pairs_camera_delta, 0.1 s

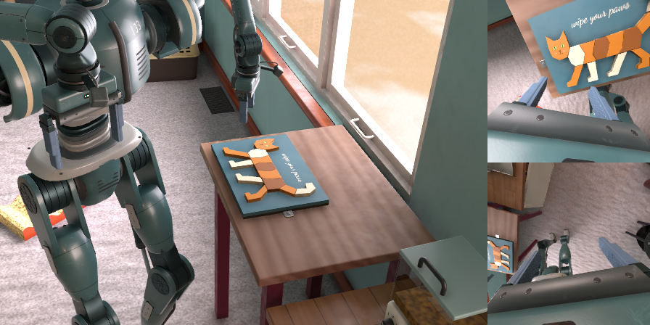R -261 -27 1047, -3 83 56, -69 39 -61, 110. L 9 -150 1831, -2 83 56, -23 54 -81, 80. Base. Camera 1070, 3 -83 -56

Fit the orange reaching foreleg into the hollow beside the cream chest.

done
